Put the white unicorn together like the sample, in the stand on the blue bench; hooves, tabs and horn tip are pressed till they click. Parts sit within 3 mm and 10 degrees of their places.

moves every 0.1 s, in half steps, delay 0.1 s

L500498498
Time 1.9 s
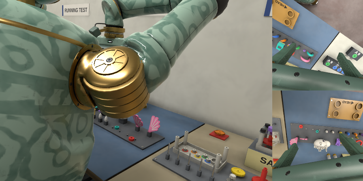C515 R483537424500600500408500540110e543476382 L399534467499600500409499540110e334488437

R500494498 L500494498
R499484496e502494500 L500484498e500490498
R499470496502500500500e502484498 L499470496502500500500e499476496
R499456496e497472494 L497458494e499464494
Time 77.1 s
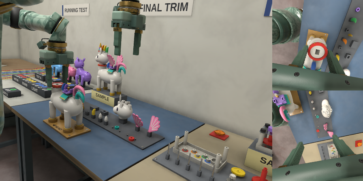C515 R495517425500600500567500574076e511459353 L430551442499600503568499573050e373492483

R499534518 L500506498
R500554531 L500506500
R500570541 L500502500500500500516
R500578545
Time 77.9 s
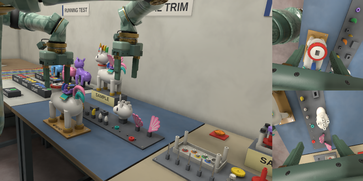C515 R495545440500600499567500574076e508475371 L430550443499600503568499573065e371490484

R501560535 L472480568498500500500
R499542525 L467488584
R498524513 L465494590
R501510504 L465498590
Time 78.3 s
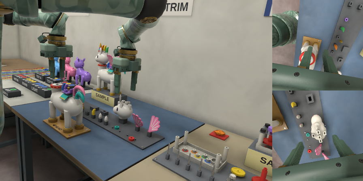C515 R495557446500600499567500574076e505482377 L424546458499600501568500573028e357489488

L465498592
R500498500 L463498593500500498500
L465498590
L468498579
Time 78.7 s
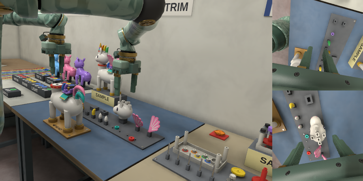C515 R495557447500600500567500574076e505482377 L416546478500600500568500573028e344490488

L474498564
L482498544
L488500525
L494500511
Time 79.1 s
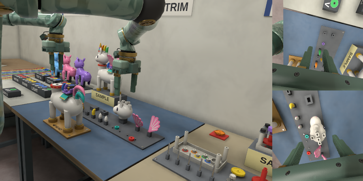C515 R495557447500600500567500574076e505482377 L412545491500600500568500573028e339491488

hold
hold
R500516498
R500536500
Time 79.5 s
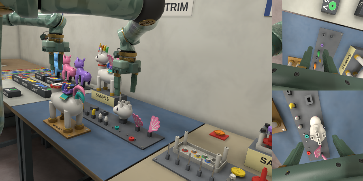C515 R495559447500600500567500574076e505483377 L411545491500600501568499573028e339491488

R500554500
R498564500
R498562500
R500552498
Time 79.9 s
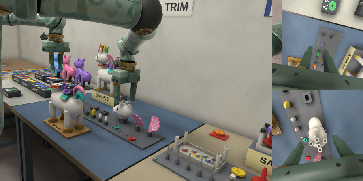C515 R495572447500600500567500574076e504491379 L411545491500600501568499573028e339491488

R500538498
R500526500
R500512500
hold
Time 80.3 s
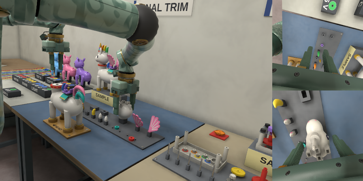C515 R495578447500600500567500574076e503495379 L411545491500600501568499573028e339491488

hold
R500498498500500500460
R500500498500500500460
R498500500500500500460
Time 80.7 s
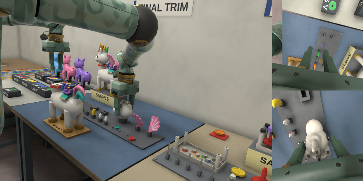C515 R495578447500600500567500574056e503495379 L411545491500600501568499573028e339491488

R498500498500500500490
R498496498500500500490
R500478498500500502490
R496456499
R479442498
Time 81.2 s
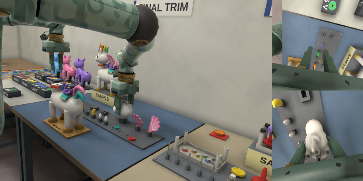C515 R495573447500600500567500574055e504492379 L411545491500600501568500573028e339491488

R456438496
R436442494
R419448493
R413452490
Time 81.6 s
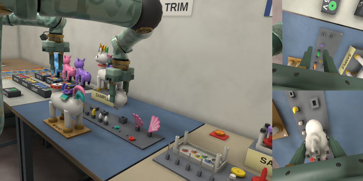C515 R484563446500600500567500574055e504484379 L411545491500600501568500573028e339491488

R411452491
R411454493
R411454493
R411456493
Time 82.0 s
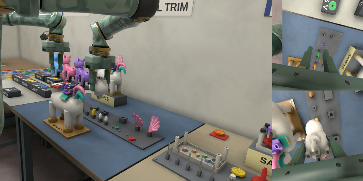C515 R465552444500600500567500574055e500478383 L411545491500600501568500573028e339491488

R411454491
R411456491
R415462492
R421476493
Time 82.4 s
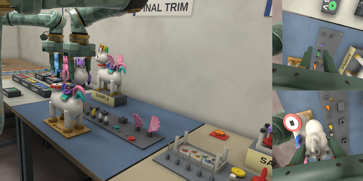C515 R446543442500600500567500574055e494473390 L411545491500600501568500573028e339491488

R430486495
R446494496
R462498495
R479500496
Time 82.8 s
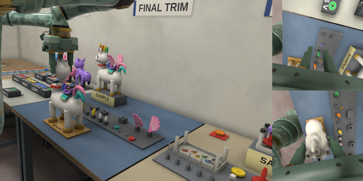C515 R431540441500600500567500574055e487473395 L411545491500600501568499573028e339491488

hold
hold
hold
hold
R500504498
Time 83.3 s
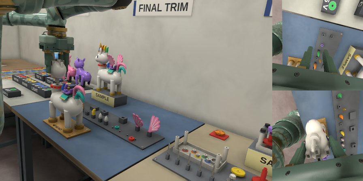C515 R430540441499600500567500574055e487473396 L411545491500600501568499573028e339491488

R500508498
R500514500
R500518500
hold
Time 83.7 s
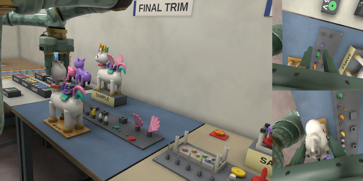C515 R430543441499600500567500574055e487475396 L411545491500600501568499573028e339491488

R500502498
hold
hold
R500510498
R500520498
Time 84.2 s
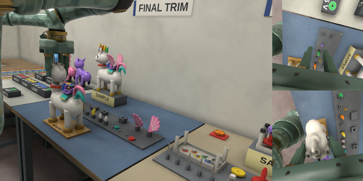C515 R430544441499600500567500574055e487475396 L411545491500600501568499573028e339491488

R500532498
R500536498
R500532498
R502528498
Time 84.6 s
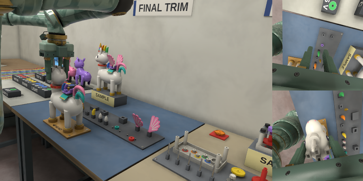C515 R430547441499600501567500574055e487477396 L411545491500600501568499573028e339491488

hold
hold
R502514498
R502504498
R502498498
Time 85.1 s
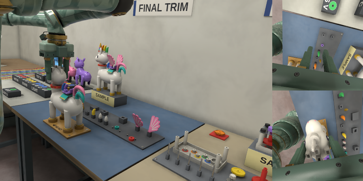C515 R430547441499600501567500574055e487477396 L411545491500600501568499573028e339491488

R500494498
hold
hold
R500494498498500500521 L511514494
R500490498 L524532487
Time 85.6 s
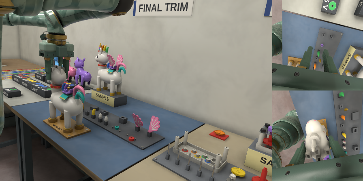C515 R430546441500600500567500574072e487476396 L413547491500600501568500573028e340491488

R502468498 L537548481
R502448498 L546562477
R500428498 L550568474
R502420498500500500460 L550568474
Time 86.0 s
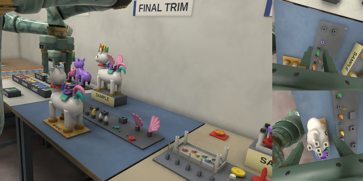C515 R430536441499600500567500574076e487470395 L422559487500600500568500573028e350499487

R510434498500500500460 L548564476
R526462495500500500466 L541554480
R553494490 L530538484
R577520485 L517522491
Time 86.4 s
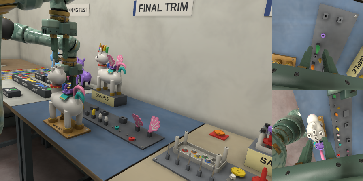C515 R437527440499600500567500574028e491464390 L430571482500600500568500574028e359506484

R590534483 L509510494
R594540482
R595542484
R597542483
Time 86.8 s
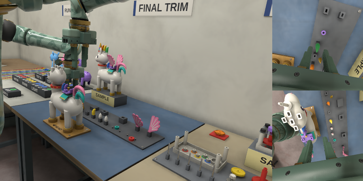C515 R460537437499600500567500574028e502469379 L432572482500600500568500574028e360507484

R597542483
R595540484500500498500
R585536486
R571530486
